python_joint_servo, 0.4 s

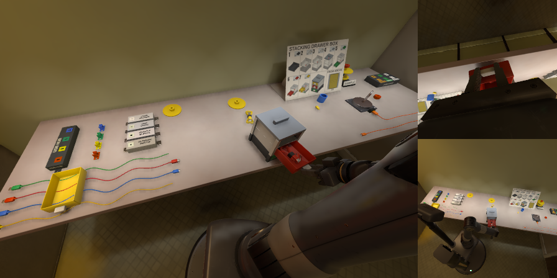R joints 56 17 114 44 57 -116, 342 -186 80, 50 32 -81, -53 85 1, 31. Torso joints 392. Base. Camera 16 159 613, 64 6 -77, 9 -100 0
arm.servo_j([0.982, 0.291, 1.998, 0.776, 1.001, -2.021])
arm.gripper.move(0.031)
torso.move(0.392)
base.move(0.000, 0.000, 0.000)

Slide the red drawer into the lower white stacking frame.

arm.servo_j([0.762, 0.300, 1.990, 0.852, 0.868, -1.871])
arm.gripper.move(0.001)
